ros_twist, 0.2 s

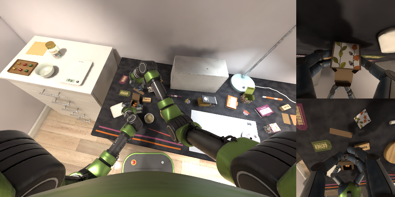R 583 69 114, 0 0 -100, -28 -96 0, 9, tips 0 -13 146, 12 12 147, -12 13 147. L 499 94 26, 71 -21 -67, 29 96 0, 50, tips 0 34 133, 12 -33 134, -12 -33 134. Base. Head 0 62. Camera 99 1 874, 47 0 -88, 0 -100 0

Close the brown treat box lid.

right_twist: {linear: {x: -0.057, y: 0.012, z: -0.060}, angular: {x: 0.00, y: 0.00, z: 0.00}}
right_gripper: {position: 0.009}
right_thumb: {thumb_x: 0.000, thumb_y: 0.000, thumb_z: 0.000}
right_index: {index_x: 0.000, index_y: 0.000, index_z: 0.000}
right_middle: {middle_x: 0.000, middle_y: -0.007, middle_z: -0.002}
left_twist: {linear: {x: 0.000, y: 0.000, z: 0.000}, angular: {x: 0.00, y: 0.00, z: 0.00}}
left_gripper: {position: 0.034}
left_thumb: {thumb_x: 0.000, thumb_y: -0.004, thumb_z: -0.005}
left_index: {index_x: 0.000, index_y: 0.004, index_z: -0.006}
left_middle: {middle_x: 0.000, middle_y: 0.004, middle_z: -0.006}
cmd_vel: {linear: {x: 0.000, y: 0.000}, angular: {z: 0.00}}
head: {pan: 0.00, tilt: 0.00}
